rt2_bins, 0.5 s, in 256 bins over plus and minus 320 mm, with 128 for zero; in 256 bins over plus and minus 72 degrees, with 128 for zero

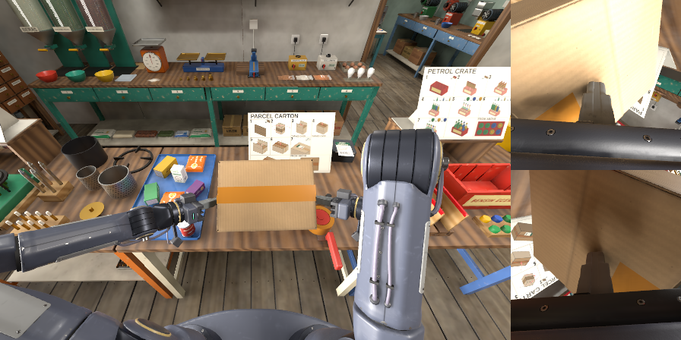R 470 -189 1045, 49 81 -32, -70 59 41, 0. L 461 126 1042, 55 -76 -33, 64 64 -42, 0. Base. Head 0 45. Camera 54 1 1593, 71 0 -71, 0 -100 0

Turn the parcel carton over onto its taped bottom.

0 125 128 132 132 85 151 255 126 128 132 127 84 103 255 128 128 128 128 128
